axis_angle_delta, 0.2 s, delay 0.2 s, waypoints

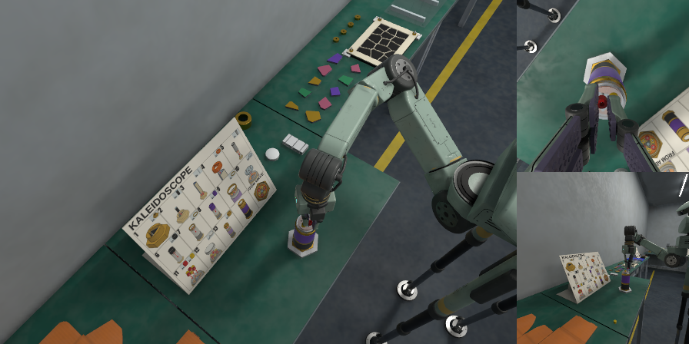R 516 238 191, 0 0 -100, 73 68 0, 9. Base. Camera 357 626 1088, 34 -40 -85, -80 -61 -3

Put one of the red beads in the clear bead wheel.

position: 0.1 -0.1 -1.2; gripper: 0.8
base: -0.1 0.0 0.0
